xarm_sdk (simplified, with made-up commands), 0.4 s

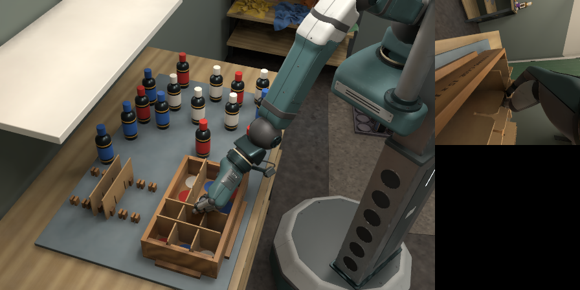R 88 683 896, 46 44 -77, -58 81 12, 0, tips 15 37 124, 16 53 126, 7 45 63. Base. Camera -409 1058 1690, 55 -47 -69, -62 -78 4
arm.set_servo_cartesian([87.9, 683.4, 895.5, 171.0, 38.5, -150.1])
arm.set_gripper_position(0)
arm.move_thumb(14.5, 37.5, 124.4)
arm.move_index(16.5, 52.6, 125.9)
arm.move_middle(6.8, 44.7, 62.9)
base.move(0.0, 0.0, 0.0)

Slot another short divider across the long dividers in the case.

arm.set_servo_cartesian([87.9, 683.5, 895.6, 171.0, 38.4, -149.9])
arm.set_gripper_position(88)
arm.move_thumb(15.7, 31.1, 124.3)
arm.move_index(15.1, 65.5, 125.9)
arm.move_middle(6.8, 43.7, 68.9)
